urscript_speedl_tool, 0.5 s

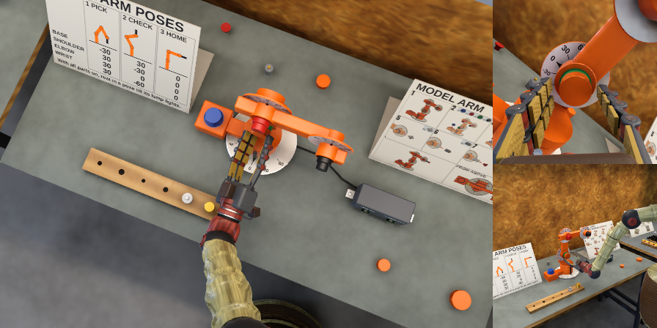R 29 1264 272, 36 0 93, 67 -70 -25, 59. Base. Camera 1417, 0 99 17, 100 0 0

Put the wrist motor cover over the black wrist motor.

speedl(in_tool([-0.025, 0.093, -0.124, 0.24, -0.34, -0.02]), a=5)
rq_move(141)
set_base([0.000, 0.000, 0.000])
